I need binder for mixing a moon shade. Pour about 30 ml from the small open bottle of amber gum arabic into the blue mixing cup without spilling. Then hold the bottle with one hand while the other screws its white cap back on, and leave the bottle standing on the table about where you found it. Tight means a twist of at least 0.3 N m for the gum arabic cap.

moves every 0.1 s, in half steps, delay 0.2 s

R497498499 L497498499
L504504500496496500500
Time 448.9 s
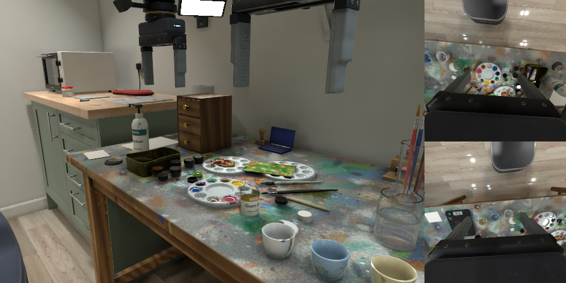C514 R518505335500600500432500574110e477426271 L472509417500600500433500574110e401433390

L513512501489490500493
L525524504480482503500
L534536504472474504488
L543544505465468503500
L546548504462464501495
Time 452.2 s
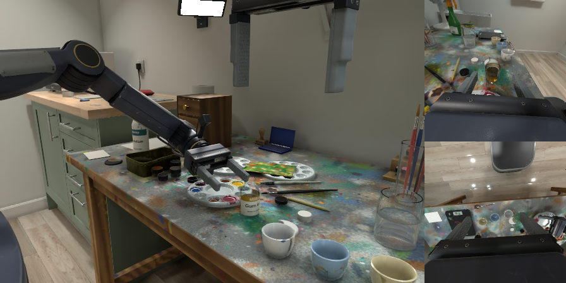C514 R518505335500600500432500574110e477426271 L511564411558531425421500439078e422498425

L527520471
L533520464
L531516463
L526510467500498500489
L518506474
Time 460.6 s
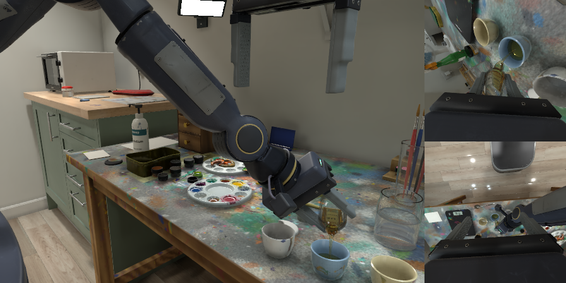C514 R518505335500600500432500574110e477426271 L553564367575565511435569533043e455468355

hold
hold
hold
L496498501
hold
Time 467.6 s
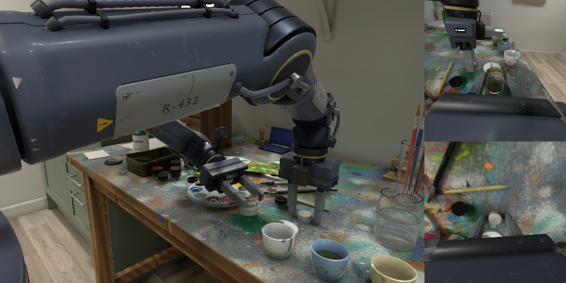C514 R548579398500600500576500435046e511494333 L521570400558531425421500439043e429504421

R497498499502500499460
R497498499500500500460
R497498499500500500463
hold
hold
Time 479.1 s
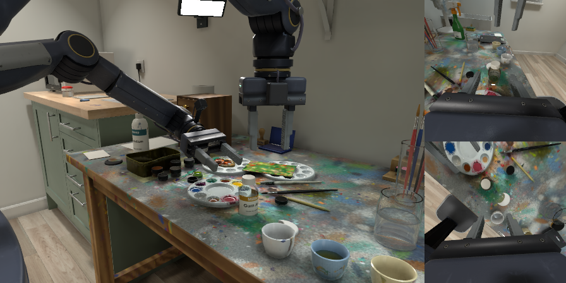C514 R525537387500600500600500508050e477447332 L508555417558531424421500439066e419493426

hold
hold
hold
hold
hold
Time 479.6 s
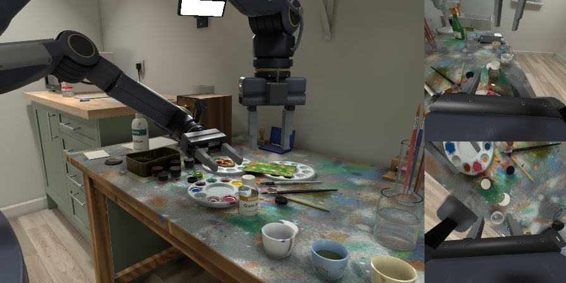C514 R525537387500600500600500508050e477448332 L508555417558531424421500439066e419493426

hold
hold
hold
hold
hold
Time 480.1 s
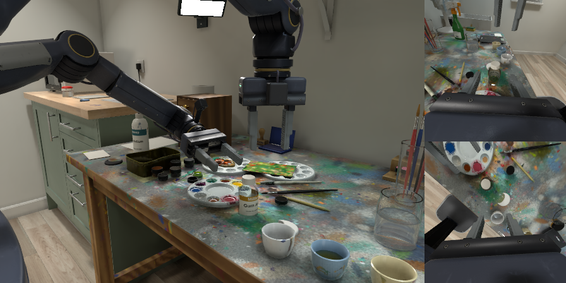C514 R525537387500600500600500508050e477448332 L508555417558531424421500439066e419493426

hold
hold
hold
hold
hold
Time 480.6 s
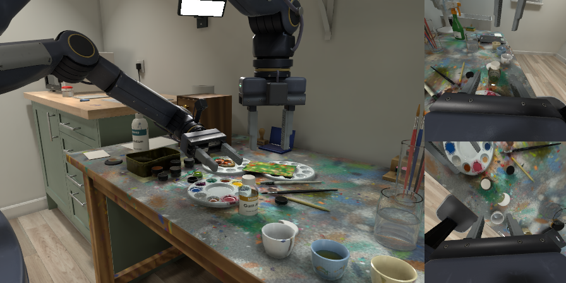C514 R525537387500600500600500508050e477448332 L508555417558531424421500439066e419493426

hold
hold
hold
hold
hold
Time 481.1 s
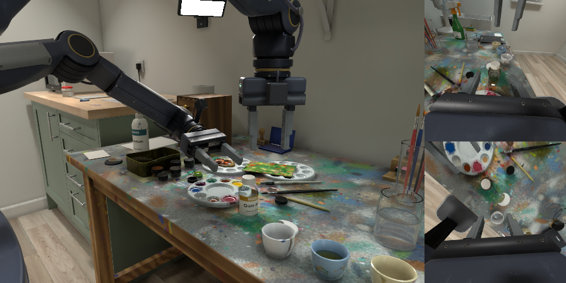C514 R525537387500600500600500508050e477448332 L508555417558531424421500439066e419493426

done
